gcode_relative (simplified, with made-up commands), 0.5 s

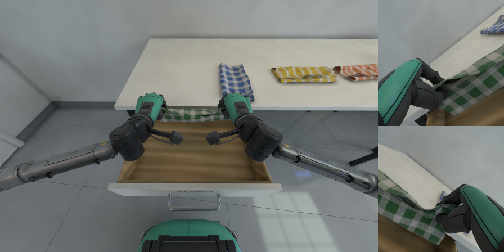R 546 -126 821, 60 5 -79, 79 8 61, 0, tips 14 46 122, 24 55 127, 3 55 126, -13 47 122, -27 49 109. L 547 97 819, 60 -6 -80, -80 8 -60, 0, tips 17 -39 123, 23 -52 126, 8 -50 126, -13 -47 121, -27 -49 110. Base. Head 0 35. Camera 209 0 1151, 62 0 -79, 0 -100 0

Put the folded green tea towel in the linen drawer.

T1 G91 G1 X16.8 Y-4.7 Z-38.4
T2 G91 G1 X17.4 Y-5.3 Z-38.7
